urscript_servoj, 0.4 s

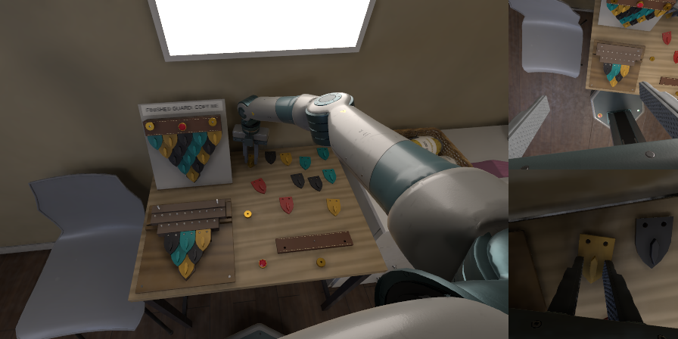R joints 72 19 -104 40 -86 64 -126, 760 -265 20, 0 0 -100, -53 -85 0, 28. L joints 143 20 -124 71 -42 98 -141, 611 170 690, 0 0 -100, 0 -100 0, 128. Torso joints 828. Base. Head -21 50. Camera 129 -28 769, 59 -24 -77, -37 -93 0
servoj([1.2523, 0.3325, -1.8066, 0.6969, -1.5091, 1.1223, -2.1915]) # right
rq_move(199) # right
servoj([2.4917, 0.3502, -2.1622, 1.2373, -0.7246, 1.7101, -2.4583]) # left
rq_move(0) # left
set_torso([0.828])
set_base([0.000, 0.000, 0.0000])
set_head([-0.3750, 0.8730])

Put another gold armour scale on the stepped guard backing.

servoj([1.2524, 0.3357, -1.8099, 0.7050, -1.5153, 1.1143, -2.1836]) # right
rq_move(247) # right
set_base([0.000, 0.000, 0.0001])
